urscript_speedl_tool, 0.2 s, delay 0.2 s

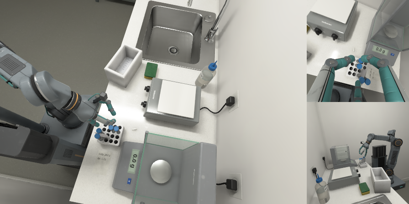R -118 609 186, 62 78 -7, -30 15 -94, 62, tips 0 -17 147, 15 9 147, -71 41 147. Camera 809, 7 92 39, 100 -8 0

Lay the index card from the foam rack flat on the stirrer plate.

speedl(in_tool([-0.053, 0.072, 0.078, -0.04, -0.03, 0.25]), a=5)
rq_move(144)
set_thumb([0.000, 0.000, 0.000])
set_index([0.000, 0.000, 0.000])
set_middle([0.000, 0.000, 0.000])
